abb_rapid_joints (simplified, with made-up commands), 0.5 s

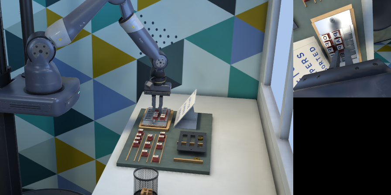R joints -21 58 84 1 37 109, 504 169 68, 0 1 -100, -100 -1 0, 16. Torso joints 531. Base. Camera 736 -1555 785, -15 92 -36, 99 17 2
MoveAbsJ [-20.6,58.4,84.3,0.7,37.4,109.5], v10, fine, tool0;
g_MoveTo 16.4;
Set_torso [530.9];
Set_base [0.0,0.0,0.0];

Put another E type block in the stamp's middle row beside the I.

MoveAbsJ [-20.5,59.2,84.1,0.7,36.7,109.4], v20, fine, tool0;
g_MoveTo 11.4;
Set_base [0.0,-0.2,0.0];
